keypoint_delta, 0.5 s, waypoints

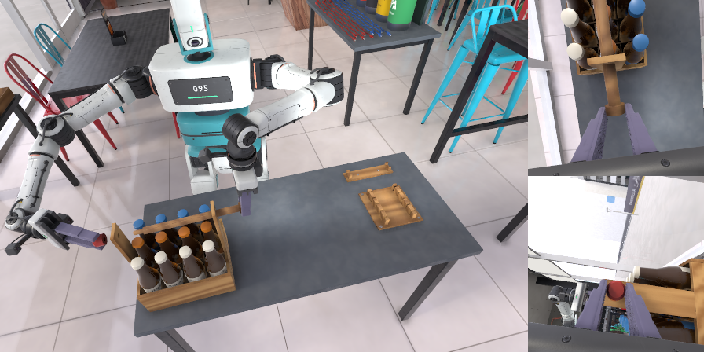R -490 661 417, 96 -1 -29, 1 100 0, 30. L -100 658 508, -8 100 -2, -24 0 97, 30. Base. Camera 936, -5 73 68, 100 7 0

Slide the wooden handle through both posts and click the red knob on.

R500500500500509500500490500 L469500493507500470492500529 B500500500
